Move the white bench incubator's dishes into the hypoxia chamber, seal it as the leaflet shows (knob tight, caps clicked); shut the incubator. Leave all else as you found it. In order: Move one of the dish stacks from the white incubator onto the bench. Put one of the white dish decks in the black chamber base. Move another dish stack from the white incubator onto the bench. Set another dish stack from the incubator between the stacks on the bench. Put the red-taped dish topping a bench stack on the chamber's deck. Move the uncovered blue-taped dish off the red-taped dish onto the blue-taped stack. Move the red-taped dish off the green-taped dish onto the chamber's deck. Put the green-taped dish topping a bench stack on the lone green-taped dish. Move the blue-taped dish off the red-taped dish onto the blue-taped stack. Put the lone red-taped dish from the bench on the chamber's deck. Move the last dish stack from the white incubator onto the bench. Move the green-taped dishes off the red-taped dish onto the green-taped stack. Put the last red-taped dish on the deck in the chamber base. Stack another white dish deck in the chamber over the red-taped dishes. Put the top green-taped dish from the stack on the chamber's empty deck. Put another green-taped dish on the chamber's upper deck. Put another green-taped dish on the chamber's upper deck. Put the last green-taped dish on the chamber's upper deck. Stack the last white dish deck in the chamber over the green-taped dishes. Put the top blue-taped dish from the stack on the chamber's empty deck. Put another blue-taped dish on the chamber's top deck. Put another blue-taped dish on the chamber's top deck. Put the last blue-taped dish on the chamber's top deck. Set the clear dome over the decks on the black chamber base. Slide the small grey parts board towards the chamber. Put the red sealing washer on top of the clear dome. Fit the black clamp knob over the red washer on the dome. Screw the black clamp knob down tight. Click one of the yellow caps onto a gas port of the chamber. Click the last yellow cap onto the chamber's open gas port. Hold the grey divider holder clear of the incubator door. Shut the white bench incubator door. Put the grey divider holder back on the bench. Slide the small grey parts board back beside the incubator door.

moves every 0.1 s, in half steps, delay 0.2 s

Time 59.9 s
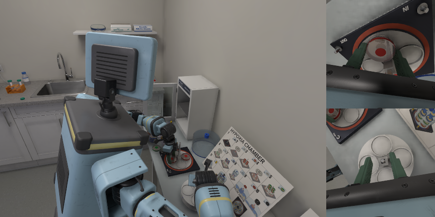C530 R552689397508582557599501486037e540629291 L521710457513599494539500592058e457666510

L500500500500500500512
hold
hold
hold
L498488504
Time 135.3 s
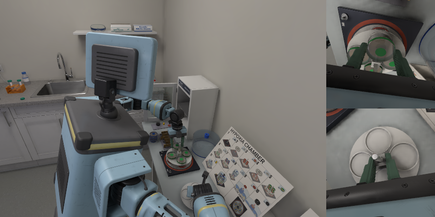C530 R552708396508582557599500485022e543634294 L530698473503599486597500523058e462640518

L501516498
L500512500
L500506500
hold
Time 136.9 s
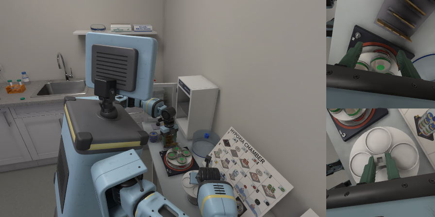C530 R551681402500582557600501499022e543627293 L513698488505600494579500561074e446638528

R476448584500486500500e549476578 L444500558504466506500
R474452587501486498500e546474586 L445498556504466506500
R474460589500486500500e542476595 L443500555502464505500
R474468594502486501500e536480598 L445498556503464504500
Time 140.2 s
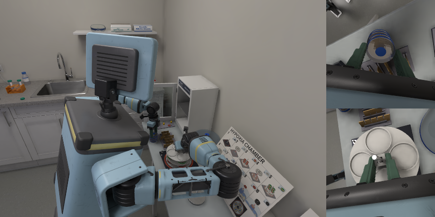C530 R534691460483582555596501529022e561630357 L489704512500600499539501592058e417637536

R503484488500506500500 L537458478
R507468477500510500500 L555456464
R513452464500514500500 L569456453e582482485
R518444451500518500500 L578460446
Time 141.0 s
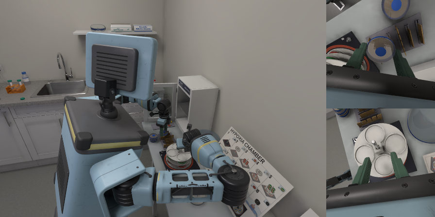C530 R539677447493582557599500512043e561622339 L512690497500600499539501592058e445633529

R544466417498524499500e479484408 L588498440
R545466417498524499505e474488410 L587498441
R545466417499524502500e468492412 L587500441
R543466418499524502500e465496415 L582502439500500500500
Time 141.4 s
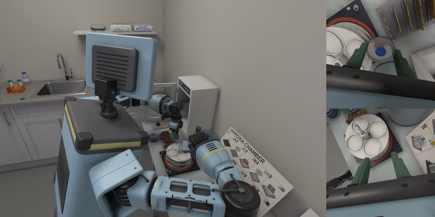C530 R549668427505582557600500491050e557618319 L534689483500600500539500592058e465633517

R541466422500522500500e462498425 L551500433
R537470431498520499500 L519500432
R526478448498516499500 L499500446
R518486466500510500500 L493500463
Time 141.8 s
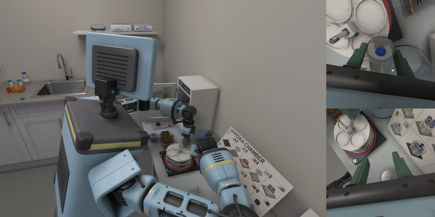C530 R557662411513582556597501476050e549618303 L545689471499600500539500592058e477633504

R510494483500506500500 L495502482
hold
hold
hold
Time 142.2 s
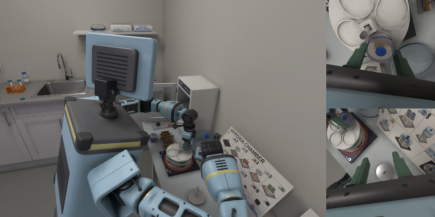C530 R561659405517582555595500469050e546619298 L545689464500600500539500592058e478634503

L497512501
L496524503e497504501
L497526501
L499518502
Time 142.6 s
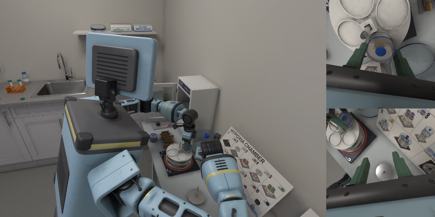C530 R561659405517582554595500469050e546619299 L544691464500600500539500592058e478635503

L500512500
L502502501
hold
hold
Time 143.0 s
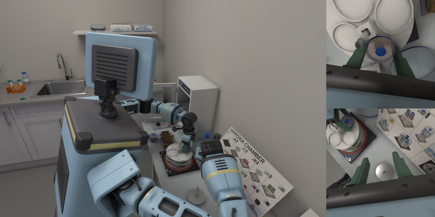C530 R561659405517582554595500470050e546618299 L544694464500600500539500592058e478635503

L500500500500500500513
hold
hold
hold
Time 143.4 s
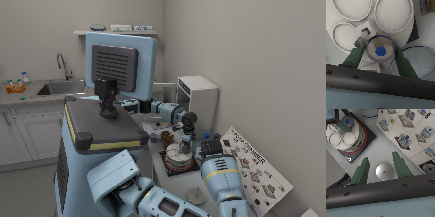C530 R561659405517582554595500470050e546618299 L544694464500600500539500592071e478635503

L499488502
L501466503
L507448519499500497503
L514444546
L499456568
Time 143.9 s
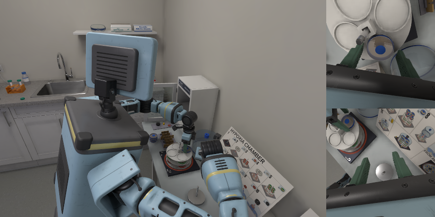C530 R561659405517582555595500470050e546618299 L545688466501600500539500592074e477633504

L463480573499500497500
L430496573e427498576
L413500567e416498575
L409502561498500499500e410502568
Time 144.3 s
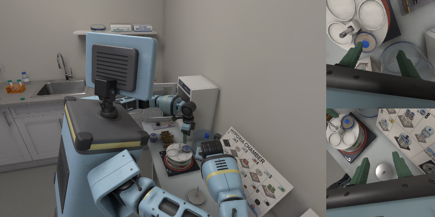C530 R561660405517582554595500470050e546618299 L538682481503600499539500592074e468630515

L408508559498500499500e404506563
L408516559e401508555
L408526559500500500500e398512547
L414534557499500497500e398514538
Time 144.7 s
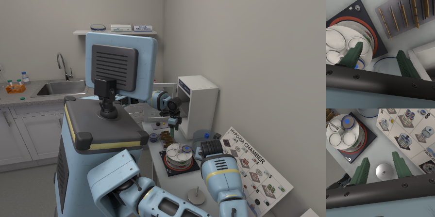C530 R561660405517582554595500470050e546619299 L518684494504600498539500592074e447631528

L417546554
L423552552498500499500
L427554547499500497500
L440548538
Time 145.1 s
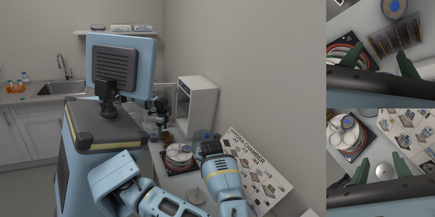C530 R561659405517582555595500470050e546619299 L502691504505600497539500592074e426635535

L459534527
L477520516
L490510507
L496504503
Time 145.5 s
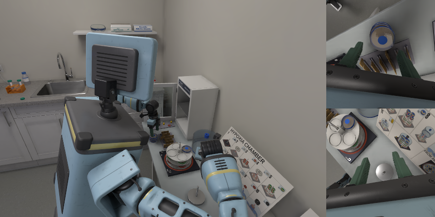C530 R561659405517582555595500470050e546619299 L490700511507600497539500592074e414637536

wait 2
L500500500
hold
L500508500
L500524500
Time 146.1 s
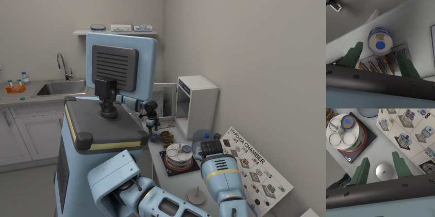C530 R561659405517582554595500469050e546619299 L489701512506600497539500592074e413637536

L500534500
L500528500
L500518500
hold
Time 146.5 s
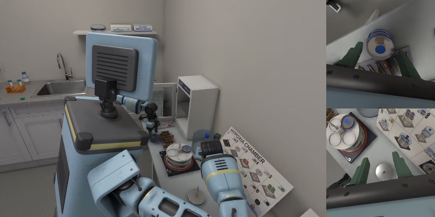C530 R561659405517582554595500470050e546619299 L489707512506600497539500592074e414639536

hold
L500500500500500500480
hold
hold
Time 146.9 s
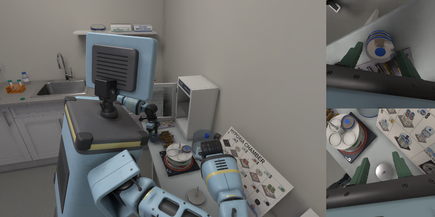C530 R561659405517582554595500470050e546619299 L489708512506600497539500592063e414640535

hold
hold
L500500500500500500495
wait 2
L503486493
L509470482e513484501
L519460465
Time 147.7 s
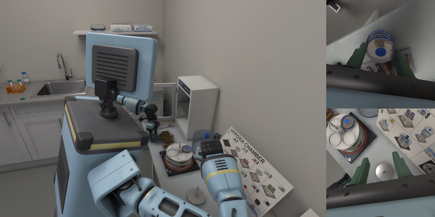C530 R561659405517582554595500470050e546619299 L489707512506600497539500592058e414639536

L527456447
L536452433
L542450425
L543458418
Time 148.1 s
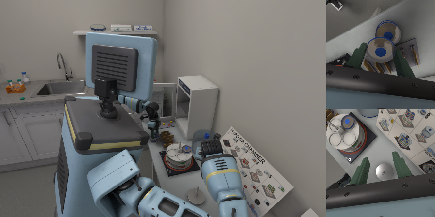C530 R561659405517582554595500469050e546619299 L494699503506600497539500592058e423637535

L544468415e583490479
L547476414e588492473
L548486412e589498465
L549494410e588504459
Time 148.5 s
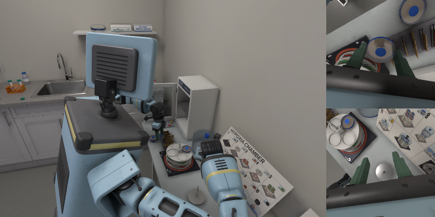C530 R561659405517582554595500469050e546618299 L506690483507600498539500592058e441635531

L548496412e584502453
L542500420e572504454
L535500435498500499500e559502459
L527500453
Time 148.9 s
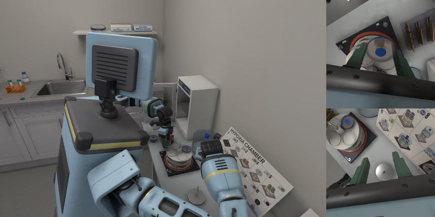C530 R561659405517582554595500469050e546618299 L516689465506600498539500592058e459635521

L519500469
L509498485
hold
hold
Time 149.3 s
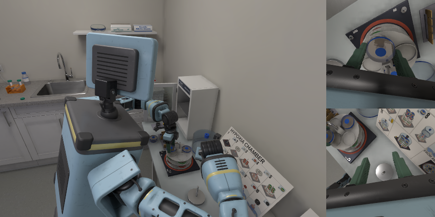C530 R561659405517582554595500469050e546619299 L520689457507600497539500592058e466636516

L504510502
L506520501
L505524498
L503520499
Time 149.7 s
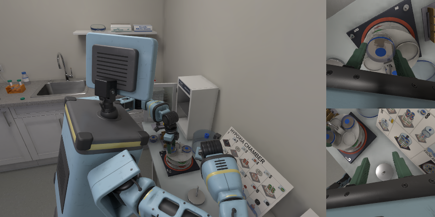C530 R561659405517582554595500470050e546619299 L521691457507600497539500592058e466637516

L502516501
L502510501
L500506500
hold
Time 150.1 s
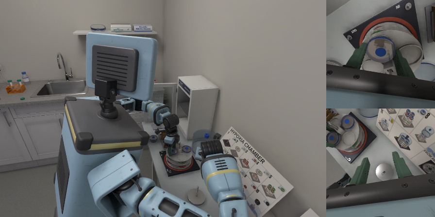C530 R561659405517582554595500469050e546619299 L521694457507600497539500592058e466639515

hold
L500502500499500502512
hold
hold
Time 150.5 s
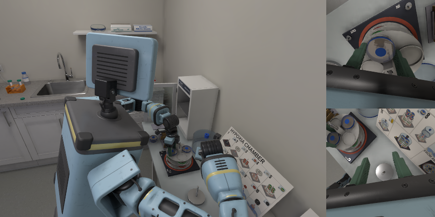C530 R561659405517582554595500469050e546619299 L521695457507600497539500592059e466639515

hold
L496492500
L491476500500498500500
L475478510502496501504
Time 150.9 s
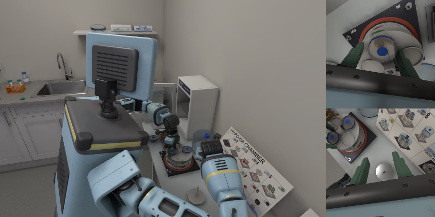C530 R561659405517582554595500470050e546619299 L521693457506600497539501592070e466639515

L451498528501494503500
L439516551501494503500
L444522573501494503500e427502547
L454522584501492503500e421498545
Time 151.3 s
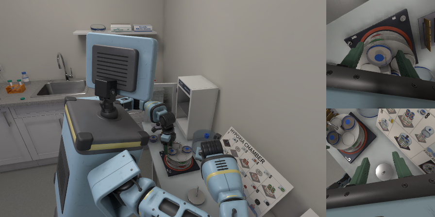C530 R561659405517582555595500470050e546619299 L510693465505600498535500594070e458638521

L461522588501492503500e421500540
L463524589500494504500e422502534
L463522589500494504500e425500529
L464520591501494503500e425496524
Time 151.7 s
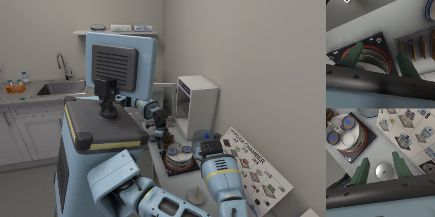C530 R561659405517582554595500470050e546619299 L503698481503600498531501595074e441639530

L462522590501494503500
L464520587501492503500
L466520581501492503500
L473516567
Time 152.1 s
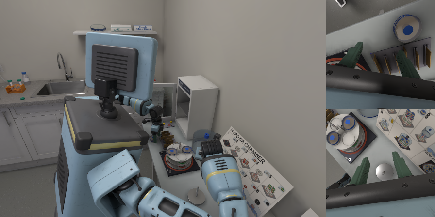C530 R561659405517582555595500470050e546618299 L494702501501600499526501597074e425638534

L482510549502498501500
L489506528502498501500
L495502511
L499500502
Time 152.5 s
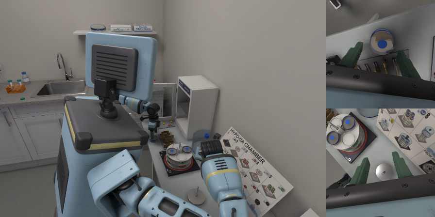C530 R561659405517582554595500470050e546618299 L489705512500600499523501597074e417638535

hold
hold
L499516497
L497532496
L497534496
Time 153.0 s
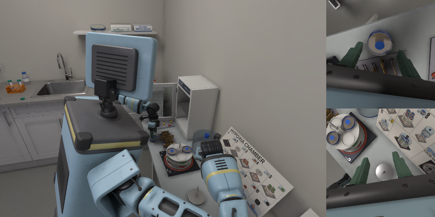C530 R561659405517582554595500470050e546618299 L489706512500600500523500597074e417638535

L500522500
L500512500
hold
hold
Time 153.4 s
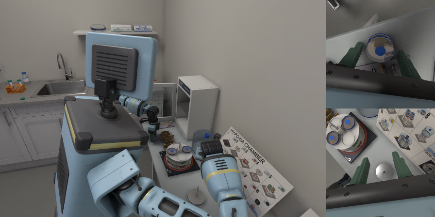C530 R561659405517582554595500470050e546618299 L489711511500600500523500597074e418641535

L500500500500500500480
hold
hold
hold
hold
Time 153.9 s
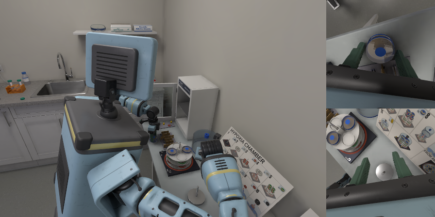C530 R561659405517582554595500470050e546618299 L489711511500600500523500597058e418641535

L500500500500500500495
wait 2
L502484490500504500500
L508468479500510500500e513484501
L515458458500518500500e526480501
L521452437500524500500
